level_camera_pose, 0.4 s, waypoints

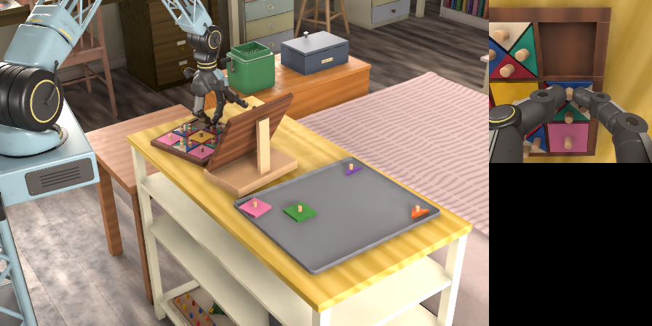R -142 938 1865, 1 100 0, 69 -1 73, 6, tips 0 -17 176, 30 126 156, 0 12 178, -30 126 156. Base. Camera 983, -2 51 86, 100 4 0
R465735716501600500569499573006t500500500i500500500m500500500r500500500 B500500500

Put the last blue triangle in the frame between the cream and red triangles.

R465735716500600500569500572026t500487499i500502498m500507499r500502497
